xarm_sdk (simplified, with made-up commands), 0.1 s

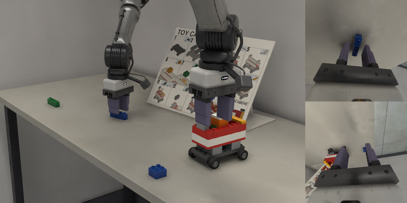R 332 -254 189, 0 0 -100, -69 -72 0, 48. L -18 208 35, 0 0 -100, -41 -91 0, 36. Base. Camera 404 -1137 488, -21 93 -29, 97 22 0
right.set_servo_cartesian([332.4, -253.7, 188.8, -179.9, 0.0, -43.6])
right.set_gripper_position(430)
left.set_servo_cartesian([-17.7, 208.0, 34.6, 179.9, 0.1, -24.0])
left.set_gripper_position(321)
base.move(0.0, 0.0, 0.0)

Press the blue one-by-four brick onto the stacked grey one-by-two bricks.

right.set_servo_cartesian([332.3, -253.8, 188.9, -180.0, 0.1, -43.6])
left.set_servo_cartesian([-17.7, 208.0, 24.6, 179.9, 0.1, -24.0])
base.move(-0.1, 0.1, 0.0)
